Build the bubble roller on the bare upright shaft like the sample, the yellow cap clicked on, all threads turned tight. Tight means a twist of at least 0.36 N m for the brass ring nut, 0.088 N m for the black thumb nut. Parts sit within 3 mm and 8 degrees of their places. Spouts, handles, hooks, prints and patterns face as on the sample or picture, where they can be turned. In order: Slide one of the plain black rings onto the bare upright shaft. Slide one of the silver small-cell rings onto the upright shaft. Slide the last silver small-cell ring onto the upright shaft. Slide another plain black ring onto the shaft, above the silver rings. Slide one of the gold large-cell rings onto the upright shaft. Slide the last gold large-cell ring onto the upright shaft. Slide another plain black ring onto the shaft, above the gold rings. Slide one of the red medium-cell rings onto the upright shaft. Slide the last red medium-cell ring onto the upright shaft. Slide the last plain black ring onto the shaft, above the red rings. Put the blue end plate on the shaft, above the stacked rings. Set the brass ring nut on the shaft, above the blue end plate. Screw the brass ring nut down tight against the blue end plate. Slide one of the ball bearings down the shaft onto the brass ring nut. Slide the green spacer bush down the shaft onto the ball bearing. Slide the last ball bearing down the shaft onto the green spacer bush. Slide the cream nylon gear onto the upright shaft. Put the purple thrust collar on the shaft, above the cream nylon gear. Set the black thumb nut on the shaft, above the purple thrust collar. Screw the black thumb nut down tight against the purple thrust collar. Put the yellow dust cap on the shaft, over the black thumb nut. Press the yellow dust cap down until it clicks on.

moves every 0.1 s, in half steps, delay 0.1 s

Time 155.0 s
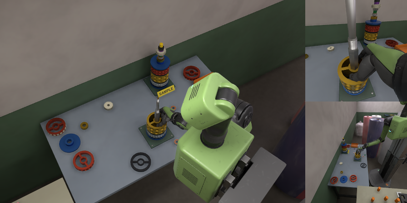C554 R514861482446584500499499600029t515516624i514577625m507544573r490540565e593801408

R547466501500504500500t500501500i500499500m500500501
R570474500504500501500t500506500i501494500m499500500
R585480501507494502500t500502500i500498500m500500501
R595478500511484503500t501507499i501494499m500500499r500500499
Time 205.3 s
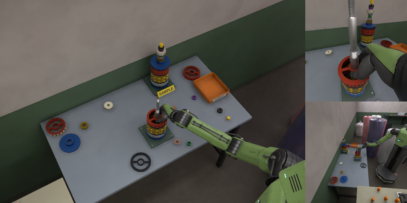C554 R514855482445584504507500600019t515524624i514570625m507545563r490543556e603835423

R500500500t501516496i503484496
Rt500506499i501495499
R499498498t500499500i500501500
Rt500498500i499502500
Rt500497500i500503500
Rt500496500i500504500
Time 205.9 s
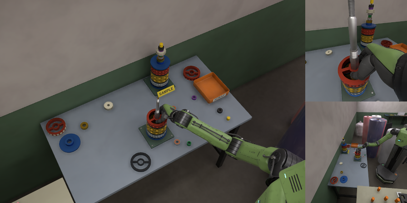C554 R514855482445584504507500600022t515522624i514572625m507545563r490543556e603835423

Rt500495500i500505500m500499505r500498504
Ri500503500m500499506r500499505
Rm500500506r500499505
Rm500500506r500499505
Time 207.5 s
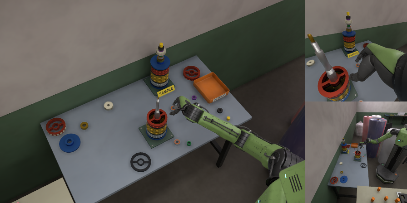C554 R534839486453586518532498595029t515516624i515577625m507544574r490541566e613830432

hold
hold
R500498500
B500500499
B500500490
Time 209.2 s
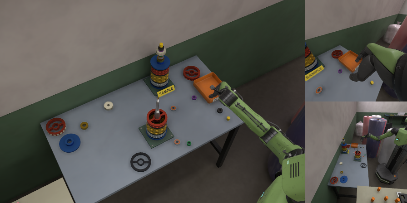C554 R587836508463587532561497579029t515516624i515577625m507544574r490541566e644828433

B544500501
B553500500
B559500500
B562500500
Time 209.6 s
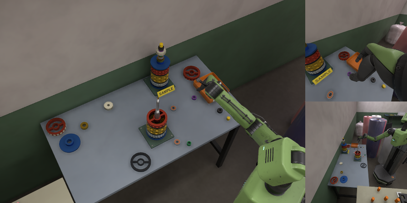C554 R571837521463587532561497579029t515516624i515577625m507544574r490541566e630828445

B562500500
B560500500
B556500500
B548500500
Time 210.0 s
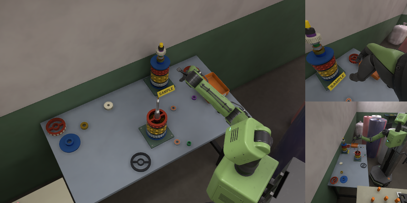C554 R549837538463587532561497579029t515516624i515577625m507544574r490541566e609828461

B538500500
B527500500
B514500500
B504500495
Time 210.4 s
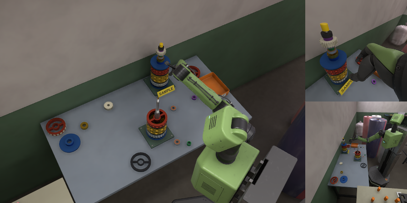C554 R537837548463587532561497579029t515516624i515577625m507544574r490541566e595828472

B499500481
B499500463
R502500499 B500500450
R503502501 B500500448
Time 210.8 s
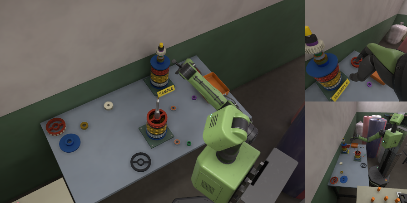C554 R551836550466587535567497574029t515516624i515577625m507544574r490541566e600828472

B500500457
R499498498 B500500474
hold
R494500500
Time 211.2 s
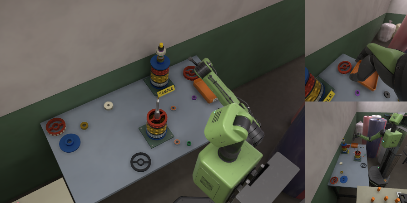C554 R572837551470587538575497566029t515516624i515577625m507544574r490541566e613828467

hold
hold
hold
hold
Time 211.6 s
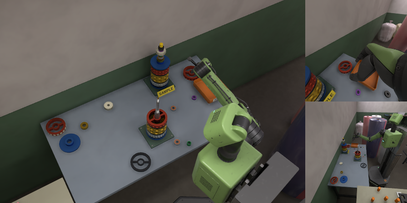C554 R570837551469587538575497567029t515516624i515577625m507544574r490541566e613828467

R498506501e500506500
R498520501e500520500
R500534500e500534500
R500546500e501542497
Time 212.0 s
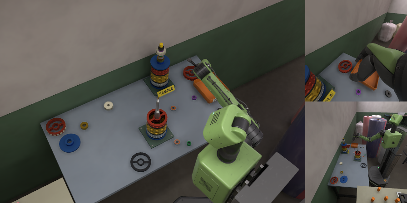C554 R570840551469587538575497567029t515516624i515577625m507544574r490541566e613830467

R500554500e503546495
R499552498e501546497
R497546499e500544500
R498542501e500544500
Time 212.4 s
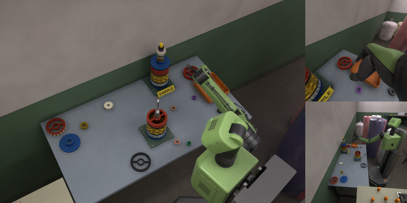C554 R570851551469587538575497567029t515516624i515577625m507544574r490541566e613840467

R498542501e500544500
R500544500e500544500
R500544500e500544500
R500542500e500544500
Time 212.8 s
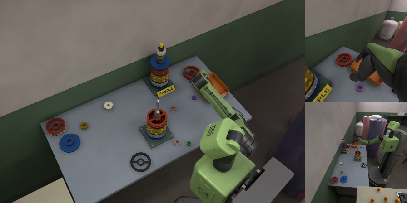C554 R570861551469587538574497567029t515516624i515577625m507544574r490541566e613850467

R499532498e497540503
R499518498e497526503
R500504500
hold
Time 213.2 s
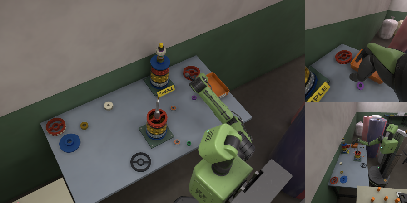C554 R570867551469587538575497567029t515516624i515577625m507544574r490541566e613858467

hold
hold
R498512524500498500500
R496524550499496503500
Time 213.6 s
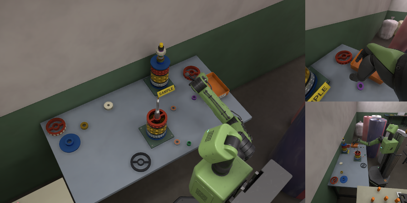C554 R570867552469587538574497567029t515516624i515577625m507544574r490541566e613858468

R494534571499494503500
R493540585499492503500
R494544590501492504500
R498544589501492504500
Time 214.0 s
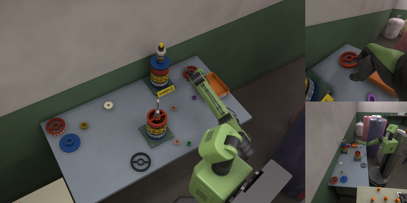C554 R569875568466587535571499570029t515516624i515577625m507544574r490541566e606856471

R503540573501494502500
R508532550501496502500
R506518525
hold
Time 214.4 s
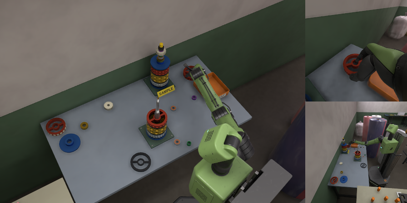C554 R569883582463587534568501573029t515516624i515577625m507544574r490541566e597849478

hold
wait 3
R502500499
R502502499
hold
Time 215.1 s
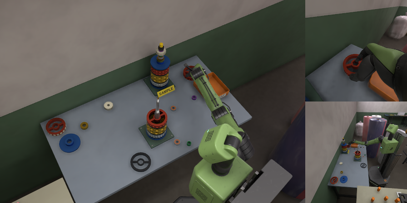C554 R570883582463586534568500573029t515516624i515577625m507544574r490541566e597849478

R500500500
hold
hold
R512502517503500501500
R522504533
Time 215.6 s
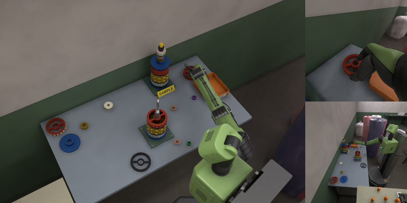C554 R570883583463586534568500573029t515516624i515577625m507544574r490541566e597849478

R523512539503500501500
R522520533503500503500
R515526518
R506528504501498502500
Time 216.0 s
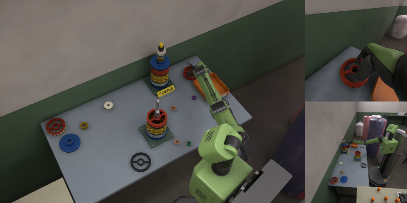C554 R575886590461585536568500573029t515516624i515577625m507544574r490541566e594842482

R502526499500498500500
R501520497500498500500
R499510498
R500504500
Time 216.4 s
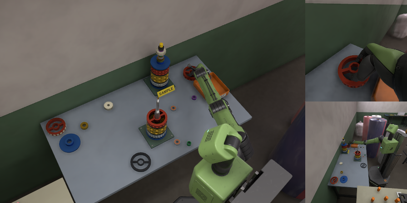C554 R575892591461585535567500574029t515516624i515577625m507544574r490541566e592841483

R500500500
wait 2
R502500499
Rt500504500i500496500
R501500497t500512500i500489500
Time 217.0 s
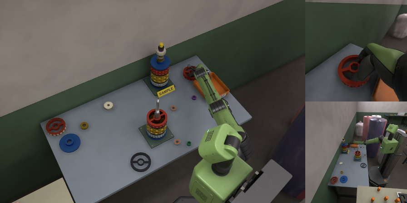C554 R575892591461585536567500574029t515516624i515577625m507544574r490541566e592841483

Rt500512500i500489500
Rt500503500i500498500
Rt501509498i501491498m500500498r500500498
Rt501517495i502483495m500500497r500500497
R500496500t502520494i503480494m500500497r500500497
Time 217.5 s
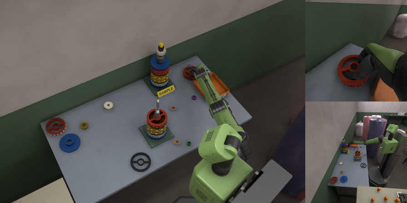C554 R575892590461585536567500574020t515523625i515571625m507544574r490541565e593841482

R500484500500502500500t502522494i503478494m500500497r500500497
R500464500500504500500m500500497r500500497
R500440500502506499500m500500497r500500497
R497420497502506499500m500500497r500501497
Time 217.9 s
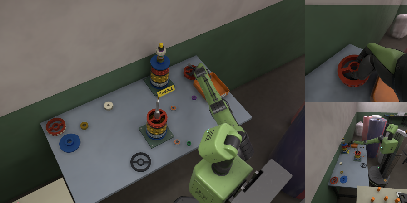C554 R575889590461585536568500573018t515524624i515570625m507544570r490541561e593842482

R490410482504506499500
R480408465504504501500m500500497r500501497
R474414448504504501500
R473418439504502501500m500500497r500501498
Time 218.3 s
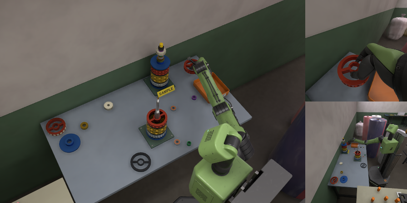C554 R573871587463584540572498570018t515524624i515570625m507544566r490542558e598845481

R473424433504502501500
R475424430504500501500
R476426430504498501500
R476426428504498501500
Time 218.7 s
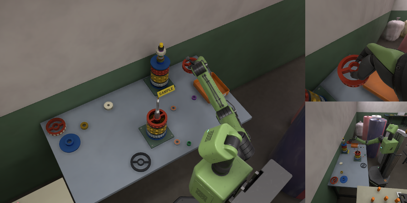C554 R568854572464583543573496568018t515524624i515570625m507544563r490543556e603849477

R478428427504498501500
R482430426503498501500
R483428425503496501500
R484430427504496501500
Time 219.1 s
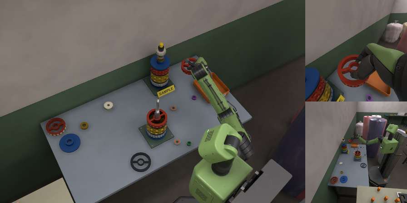C554 R564838557463581546572494569018t514524624i515570625m507544563r490543556e605849477

R486442439503496501500
R489456455503496501500
R494476477
hold
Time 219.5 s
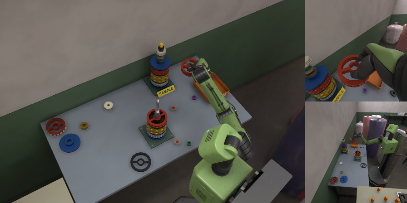C554 R562826543461579547570492571018t514523624i515570625m507544563r490543556e603848478

hold
hold
R499496498
R499496498
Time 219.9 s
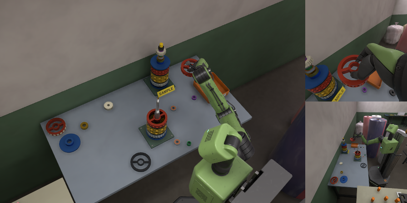C554 R561825543461579547570492571018t514523624i515570625m507544563r490543556e602848478

B500500505
B500500519
R497498499 B500500537
B500500549
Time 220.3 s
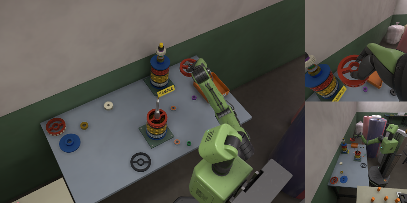C554 R558825542460579546568493572018t514524624i515570625m507544563r490543556e600847479

R495498497500500500500 B500500548
R499498498 B500500534
B499500515
R506498500 B493500502
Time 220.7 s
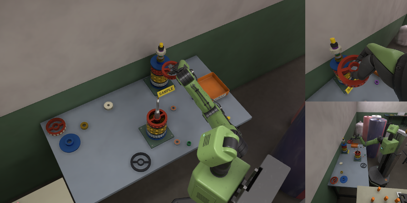C554 R534825538454579540558493581018t514523624i515570625m507544563r490543556e584847481

B482500498
B469500498
B458500499
B449500500
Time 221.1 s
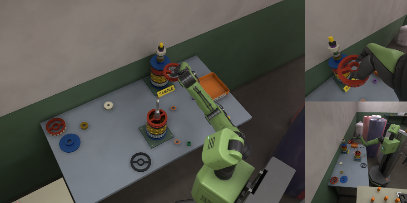C554 R539826534454579540558493581018t514523624i515570625m507544563r490543556e590847477

B442500500
R499496498 B438500500
B438500500
B440500500
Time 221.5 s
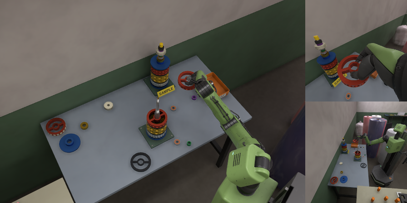C554 R559825518454579540558493581018t514523624i515570625m507544563r490543556e609847461

B445500500
Rt504522494m500501499 B453500500
B463500500
B474500500
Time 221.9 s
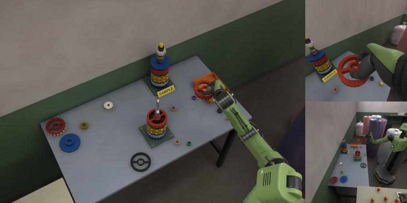C554 R578825502454579540558493581018t515523624i515570625m507544563r490543556e628847446

B486500500
B497500506
B501500520
B501500538
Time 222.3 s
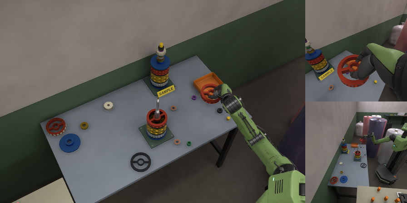C554 R583825497454579540558493581019t515523624i515569625m507545562r490543556e633847441

R497498497 B500500553
B500500560
B500500558
B500500549
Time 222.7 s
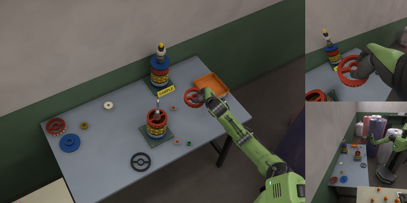C554 R557825490448579533545493589019t515523624i515569625m507545562r490543556e616848441

B500500535
B500500517
R504496499
hold
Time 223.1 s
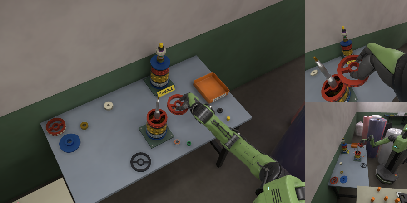C554 R539825482445579527535493593019t516523624i515569625m507545562r490543556e603847440

R502498499
hold
hold
R494474508500498500500
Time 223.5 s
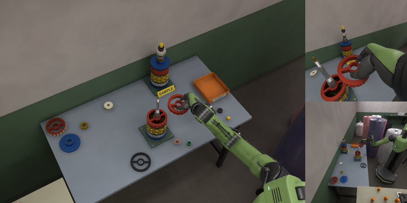C554 R540825482445579527535493593019t516523624i515569625m507545562r490543556e604847440

R486448522501496497500
R480424530501494497500
R479410532499490498500t502522494
R475404525499486498500
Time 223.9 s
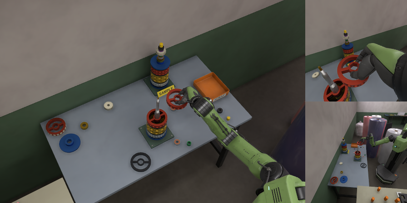C554 R538815486445580526532492594019t516523624i515569625m507545562r490543556e597841442

R465410514497482499500
R441442493493478498500
R419480472491474497500
R415510465492474496500
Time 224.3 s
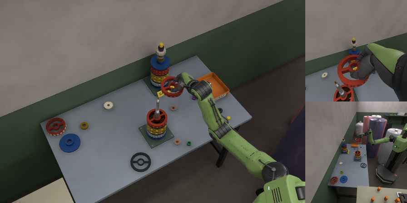C554 R529798489444582515520495598019t515523624i515569625m507545562r490543556e583826442

R427528470496478495500
R458546480
R487556492500500500500
R499562498499506503500
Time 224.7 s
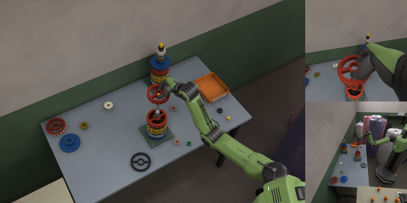C554 R514804482446584504504498600019t515523624i515569625m507545562r490543556e575826436

R502562499
R501562497500504500500
R501560497
R502556499500502500500
